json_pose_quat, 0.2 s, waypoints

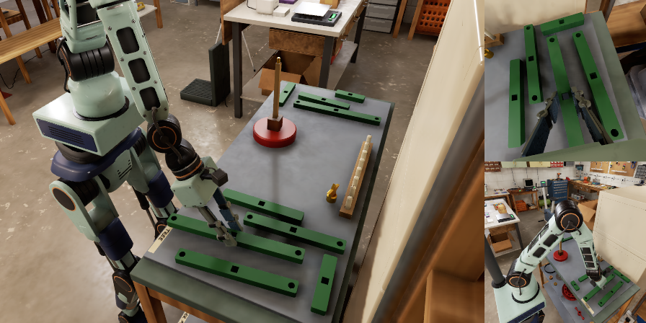R 495 -151 52, 47 4 -88, 9 -100 0, 29. Base. Camera 745 -622 707, -32 70 -64, 91 41 -1
{"arm": {"position": [0.495, -0.151, 0.052], "rotation": [0.008, -0.969, -0.042, -0.244], "gripper": 0.029}, "base": [0.000, 0.000, 0.000]}

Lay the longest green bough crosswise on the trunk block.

{"arm": {"position": [0.489, -0.124, 0.078], "rotation": [0.021, -0.967, -0.075, -0.242], "gripper": 0.021}}
